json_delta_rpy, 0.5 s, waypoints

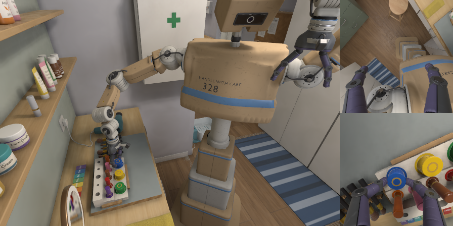R 301 -484 855, -1 0 -100, 98 21 -1, 36, tips 0 -26 146, 0 27 146. L 169 226 1387, 0 0 -100, 0 -100 0, 126, tips 0 75 146, 0 -74 147. Base. Camera 844 52 1620, -78 -32 -54, -38 93 -1

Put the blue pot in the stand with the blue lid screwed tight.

{"right": {"position": {"x": 0.2, "y": -0.1, "z": 0.1}, "grip": 0.34, "thumb": {"thumb_x": 0.0, "thumb_y": -3.9, "thumb_z": 0.4}, "index": {"index_x": 0.0, "index_y": 4.3, "index_z": 0.1}}, "left": {"position": {"x": 0.2, "y": 0.0, "z": -0.1}}, "base": {"forward": 0.1, "left": 0.1, "turn_left": 0.0}}
